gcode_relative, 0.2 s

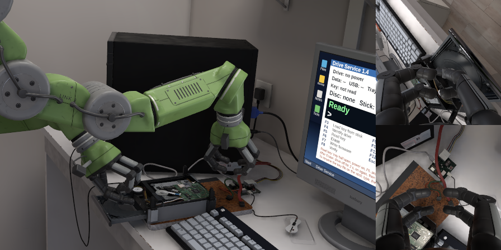R 681 -127 826, 28 16 -95, 62 -78 5, 20, tips 18 -20 130, 18 16 129, -18 16 129, -18 -16 129. L 403 -124 795, 47 -45 -76, -43 63 -65, 0, tips 0 0 146, 18 -11 108, -18 -11 108, -18 11 108. Camera -30 -1055 1304, 50 81 -30, 86 -50 7

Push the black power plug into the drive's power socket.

T1 G91 G1 X3.3 Y2.2 Z-8.4 A-1.1 B3.0 C2.8 S23.5
T1 M100 (ring) 0.0 0.9 0.1
T2 G91 G1 X4.7 Y-2.4 Z-4.6 A-0.2 B-1.1 C-0.7 S0.0
